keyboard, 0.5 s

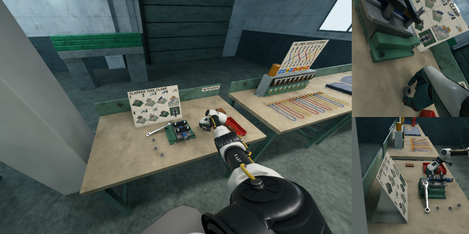R 231 701 678, 16 97 18, -74 0 67, 17, tips 15 24 125, 15 69 125, 6 43 74, -10 40 66, -21 39 59. Base. Camera 1568, 0 65 76, 100 0 0

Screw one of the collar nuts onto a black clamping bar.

> r1 s2
